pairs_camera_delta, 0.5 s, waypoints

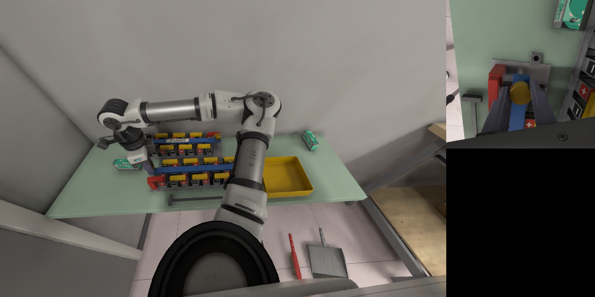R -267 65 542, 0 67 75, -37 -69 62, 26. Base. Head -6 48. Camera 539, 0 -66 -75

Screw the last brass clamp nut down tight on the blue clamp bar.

position x=+1 y=-1 z=+1 rotation rx=+0.5 ry=+43.4 rz=+48.0 grip=-26 | base forward=+0 left=+0 turn_left=+0.0
